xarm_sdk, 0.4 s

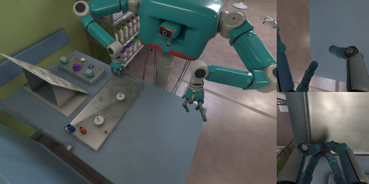R 306 -261 880, 0 1 -100, 69 -72 -1, 8, tips 0 -9 122, 10 0 122, 0 12 123, -11 0 123. L 418 272 993, 27 28 -92, 66 -75 -4, 36, tips 0 25 124, 96 0 108, 0 -24 123, -96 0 108. Base. Camera 847 161 1578, -54 -25 -81, -46 88 3
right.set_servo_cartesian([306.4, -261.4, 879.9, -179.7, -0.5, 43.6])
right.set_gripper_position(51)
right.move_thumb(0.0, -8.6, 122.0)
right.move_index(9.8, 0.0, 122.1)
right.move_middle(0.0, 12.4, 122.8)
right.move_ring(-10.7, 0.0, 122.8)
left.set_servo_cartesian([418.4, 271.7, 993.0, -177.8, -22.9, 40.4])
left.set_gripper_position(240)
left.move_thumb(0.0, 24.9, 123.6)
left.move_index(96.5, 0.0, 108.3)
left.move_middle(0.0, -24.1, 123.4)
left.move_ring(-96.3, 0.0, 108.4)
base.move(0.0, 0.0, 0.0)

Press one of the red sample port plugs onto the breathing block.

right.set_servo_cartesian([318.5, -297.5, 936.4, -179.7, -0.5, 45.5])
right.set_gripper_position(0)
right.move_thumb(0.0, 4.4, 114.1)
right.move_index(-9.3, 0.0, 109.0)
right.move_middle(0.0, -10.7, 107.8)
right.move_ring(11.2, 0.0, 107.9)
left.set_servo_cartesian([418.3, 271.8, 993.2, -177.8, -22.9, 40.4])
left.set_gripper_position(244)
left.move_index(96.0, 0.0, 108.6)
left.move_middle(0.0, -24.9, 123.5)
